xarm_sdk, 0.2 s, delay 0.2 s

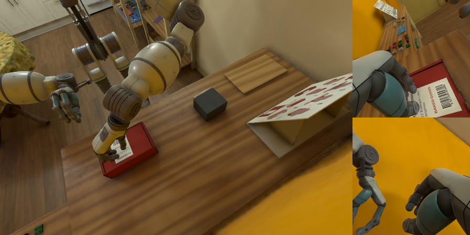R 442 -199 203, 93 -4 -37, 37 -7 93, 17, tips 22 39 153, 30 76 154, 6 77 154. L 618 -112 117, 1 0 -100, -15 99 0, 17, tips 21 -40 153, 30 -77 155, 6 -77 154. Base. Camera 952 35 688, -49 18 -85, 50 86 -11
right.set_servo_cartesian([442.1, -198.8, 203.1, 112.0, -3.0, 86.4])
right.set_gripper_position(124)
right.move_thumb(21.7, 39.0, 153.3)
right.move_index(30.1, 76.3, 154.4)
right.move_middle(5.9, 77.0, 153.9)
left.set_servo_cartesian([617.7, -112.4, 116.6, 179.9, 0.4, -171.5])
left.set_gripper_position(121)
left.move_thumb(21.1, -39.6, 153.0)
left.move_index(29.7, -76.9, 154.6)
left.move_middle(5.9, -76.9, 154.1)
base.move(0.0, 0.0, 0.0)

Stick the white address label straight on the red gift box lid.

right.set_servo_cartesian([441.3, -198.7, 201.2, 112.2, -3.0, 86.3])
right.set_gripper_position(128)
right.move_thumb(21.9, 38.2, 153.3)
right.move_index(30.0, 76.3, 154.5)
right.move_middle(6.0, 77.1, 153.9)
left.set_servo_cartesian([589.2, -111.3, 98.4, 179.9, 0.1, -171.6])
left.set_gripper_position(131)
left.move_thumb(21.3, -38.4, 153.4)
left.move_index(29.7, -76.8, 154.7)
left.move_middle(6.0, -77.0, 154.1)
base.move(-0.2, 0.0, 0.0)
